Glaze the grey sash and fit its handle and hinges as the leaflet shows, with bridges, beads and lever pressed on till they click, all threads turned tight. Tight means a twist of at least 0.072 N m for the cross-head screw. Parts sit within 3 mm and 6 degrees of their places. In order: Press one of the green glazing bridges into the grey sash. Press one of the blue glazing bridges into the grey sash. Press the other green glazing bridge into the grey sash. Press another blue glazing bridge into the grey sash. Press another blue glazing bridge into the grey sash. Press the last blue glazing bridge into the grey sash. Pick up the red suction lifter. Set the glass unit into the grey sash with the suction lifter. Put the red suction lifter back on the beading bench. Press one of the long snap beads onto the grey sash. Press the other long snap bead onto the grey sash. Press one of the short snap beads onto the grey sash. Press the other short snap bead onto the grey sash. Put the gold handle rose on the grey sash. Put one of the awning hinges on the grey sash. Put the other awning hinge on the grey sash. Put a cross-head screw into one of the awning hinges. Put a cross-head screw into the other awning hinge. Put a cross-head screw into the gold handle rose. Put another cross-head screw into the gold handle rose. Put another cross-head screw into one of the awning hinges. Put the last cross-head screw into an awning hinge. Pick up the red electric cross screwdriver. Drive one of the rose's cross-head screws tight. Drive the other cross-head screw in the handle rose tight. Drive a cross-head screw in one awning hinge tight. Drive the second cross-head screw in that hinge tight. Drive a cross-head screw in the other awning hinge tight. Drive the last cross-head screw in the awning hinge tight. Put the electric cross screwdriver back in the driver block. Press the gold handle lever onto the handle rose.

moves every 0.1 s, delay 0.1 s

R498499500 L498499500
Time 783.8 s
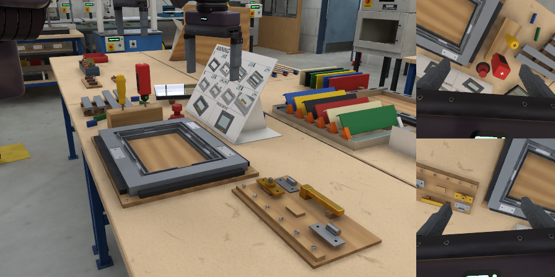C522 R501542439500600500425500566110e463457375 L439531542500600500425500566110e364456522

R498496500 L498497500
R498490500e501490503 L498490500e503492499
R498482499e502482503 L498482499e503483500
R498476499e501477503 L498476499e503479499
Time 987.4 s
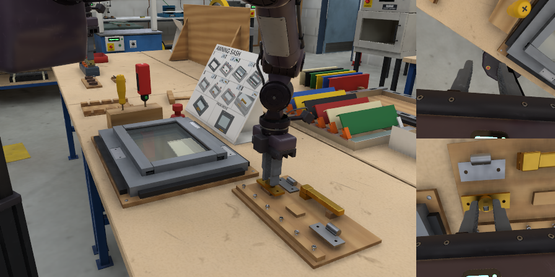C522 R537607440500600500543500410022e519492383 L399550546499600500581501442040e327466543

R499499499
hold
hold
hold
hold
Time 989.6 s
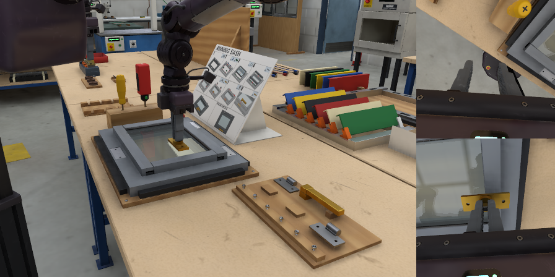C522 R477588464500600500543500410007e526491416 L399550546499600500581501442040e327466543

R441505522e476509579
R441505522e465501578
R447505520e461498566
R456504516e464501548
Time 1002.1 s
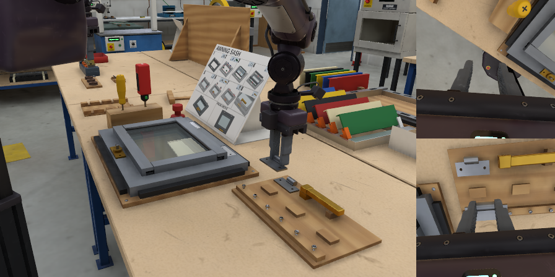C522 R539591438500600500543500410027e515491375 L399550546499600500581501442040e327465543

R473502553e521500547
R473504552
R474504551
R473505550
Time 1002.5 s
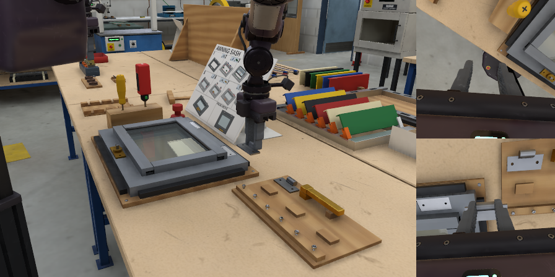C522 R527592462500600500543500410027e523492395 L399550546499600500581501442040e327465542

R477504543
R482503533
R488506522
R493510511
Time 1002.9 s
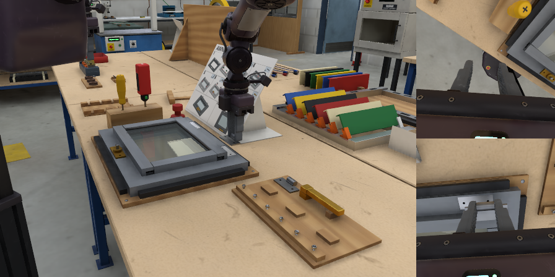C522 R517594481500600500543500410027e525494415 L399551546499600500581500442040e327465542

R497508503
hold
hold
hold
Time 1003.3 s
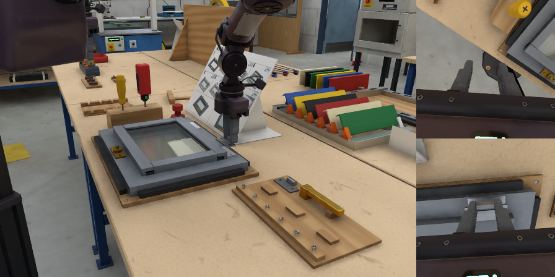C522 R515598484500600500543500410027e525496419 L399550546500600500581500442040e327465542

hold
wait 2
R501499499
Re500497504
hold
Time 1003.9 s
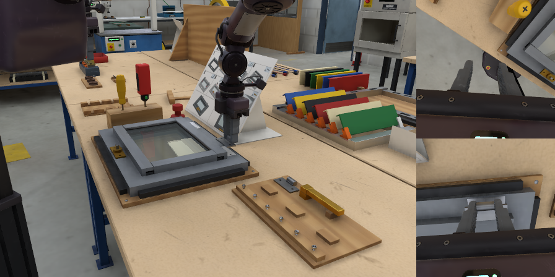C522 R515598484500600500543500410027e525496418 L399550546500600500581500442040e327465542

hold
R500506501504500498500
R500513503506500495500
R500513501504501496500
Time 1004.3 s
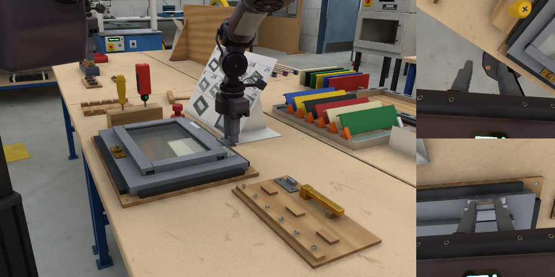C522 R516599485501600502543501410027e525495418 L399550546500600500581500442040e327465542

R500509500
R499505498
R497501496
R497500495500499501500
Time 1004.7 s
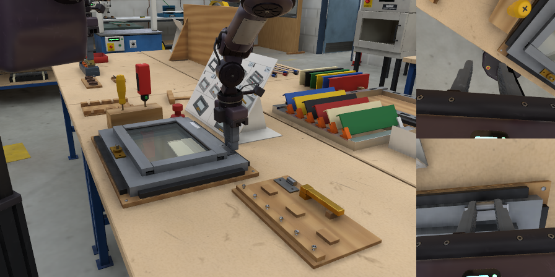C522 R516603485505600506543503410027e525497418 L399550546500600500581500442040e327465542

R499500496499499502500
R499501497497500503500
R499502498496500503500
R499502500496500502500
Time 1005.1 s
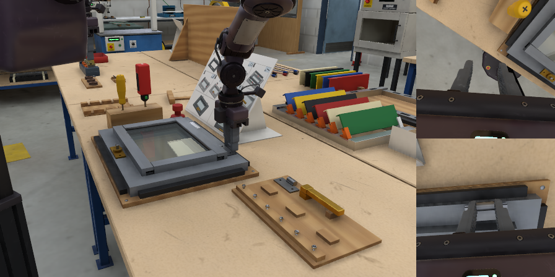C522 R516604484502600504543503410027e525497418 L399550546500600500581500442040e327465542

R499501501498500502500
hold
R500501500500500500500
hold
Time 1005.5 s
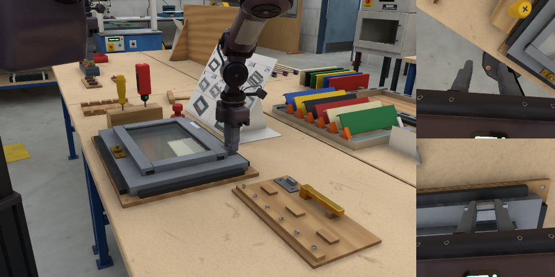C522 R516604485499600500543501410027e525498420 L399550546500600500581500442040e327465542

hold
R500499500
hold
hold
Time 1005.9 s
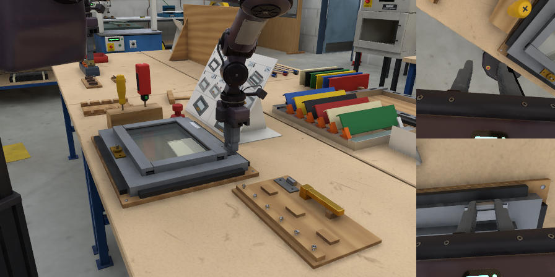C522 R516604485499600500543501410027e525498421 L399551546500600500581500442040e327465542

hold
R499500499500500500514
hold
hold
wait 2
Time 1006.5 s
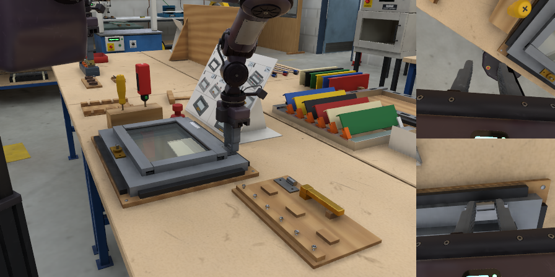C522 R516604485499600500543501410038e525498421 L399550546500600500581500442040e327465542

hold
R500498500
R500490500
R500479499500500499500
R503474493
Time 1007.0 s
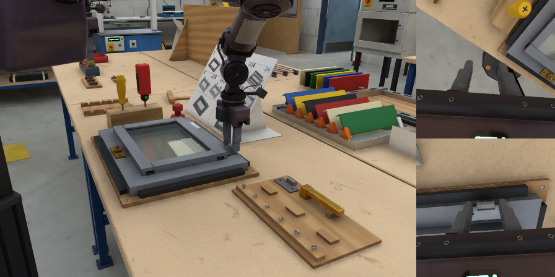C522 R516602485499600500543501410041e525497420 L399550546500600500581500442040e327465542

R509475487
R519481478
R529489468
R536495459500501500500
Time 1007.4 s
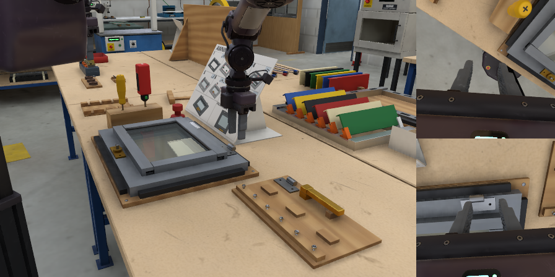C522 R521592480500600500543500410041e525493412 L398550546500600500581500442040e327465542

R541498455
R542501454
R541503455
R534506462
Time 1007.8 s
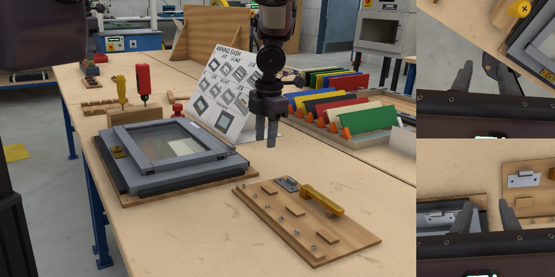C522 R539591461500600500542500409041e523492395 L399550546500600500581500442040e327465542

R526507471
R515516482500501500500
R506527492e503503509
R501528498500500499500e504503513
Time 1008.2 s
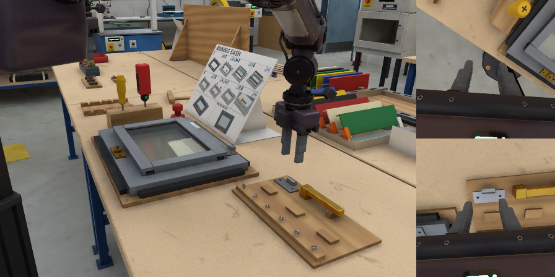C522 R551596447499600500542501409041e521493389 L399550546499600500581501442040e327465542

R500522500
R499513499
hold
R498499500
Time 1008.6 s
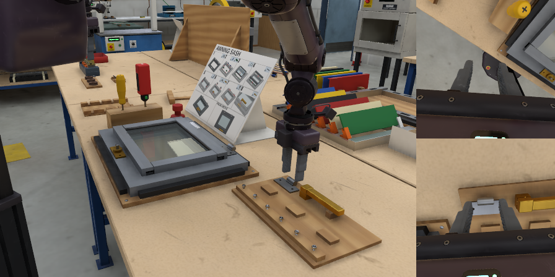C522 R552607447500600500542500409041e522494393 L399550546499600500581501442040e327465542

hold
hold
hold
hold
hold
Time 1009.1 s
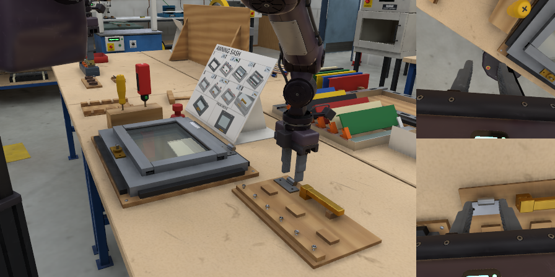C522 R552607447500600500542500409041e522494393 L399550546499600500581501442040e327465542

hold
R499502500
R499506500
R499507499
R499505499
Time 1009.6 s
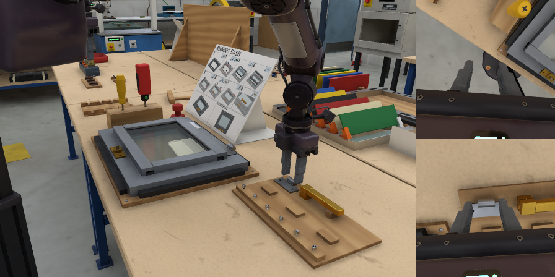C522 R552609447500600500542500409041e523495394 L399550546499600500581501442040e327465542

R499504500
R499504500
hold
hold
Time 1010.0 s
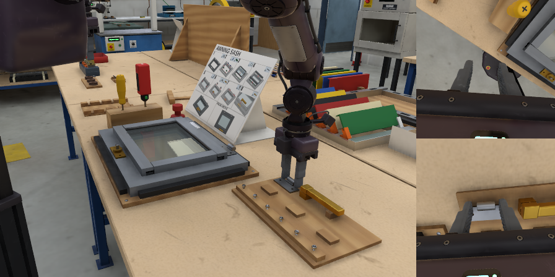C522 R552611447500600500542500409041e523496395 L399550546499600500581501442040e327465542

hold
R499499499500500500473
hold
hold
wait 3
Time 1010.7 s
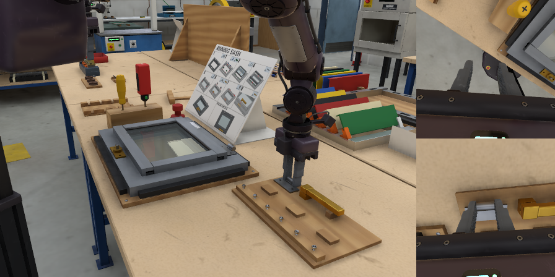C522 R552611447500600500542500409027e523496395 L399550546499600500581501442040e327465542

R499493500
R499483500
R497472503
R493464508
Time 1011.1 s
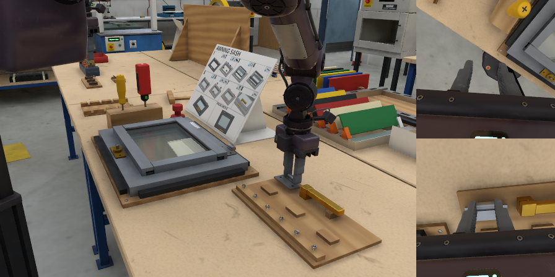C522 R552608447500600500542500409027e522495393 L399550546499600500581501442040e327465542

R486466518
R478477530
R471486542
R466489550e509496537
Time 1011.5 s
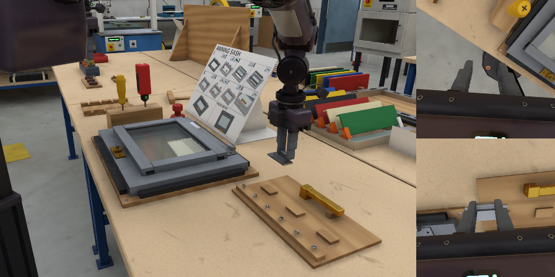C522 R546595455500600500542500409027e522492393 L399550546499600500581501442040e327465542

R464491552
R464492552
R463495552
R464496552500499500500
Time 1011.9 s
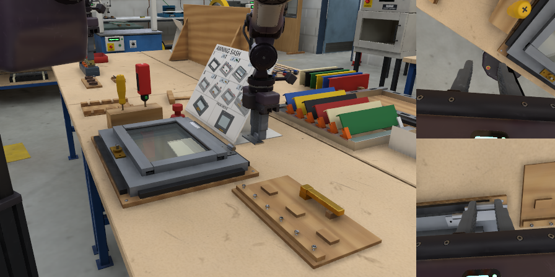C522 R531591478500600500542500409027e525492410 L399551546499600500581501442040e327465542

R464498552
R464500552
R464501552e484504558
R464503552
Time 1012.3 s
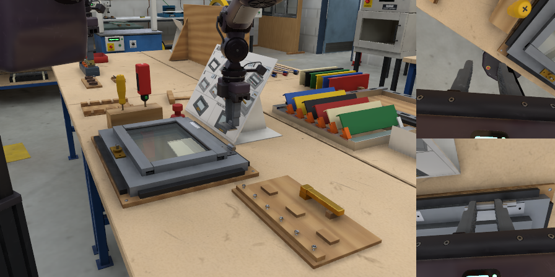C522 R515591502500600500542500409027e523494434 L399550546499600500581501442040e327465542

R465504552
R465506551
R468505546
R473504538
